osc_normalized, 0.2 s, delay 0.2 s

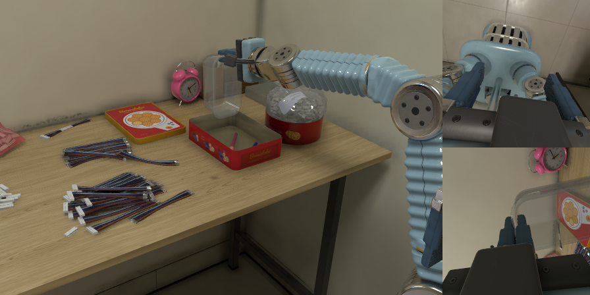R 74 -845 224, 4 -99 -14, 0 14 -99, 6. L 307 -58 223, 0 0 -100, 0 -100 0, 94. Camera 749 100 566, -52 -73 -46, -82 57 3

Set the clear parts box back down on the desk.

[0.045, 0.026, 0.010, 0.142, 0.024, 0.166, 1.00, 0.003, 0.000, -0.001, 0.000, 0.000, 0.000, -1.00]
